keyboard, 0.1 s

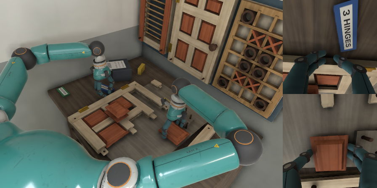R 176 712 608, 0 100 -1, 72 1 70, 85, tips 0 -51 146, 12 51 147, -12 51 147. L -135 707 829, 16 98 -15, 69 0 73, 18, tips 0 18 146, 12 -17 147, -12 -18 146. Base. Camera 742, 4 65 76, 100 -6 0

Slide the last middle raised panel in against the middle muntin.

R> x15 L> x1
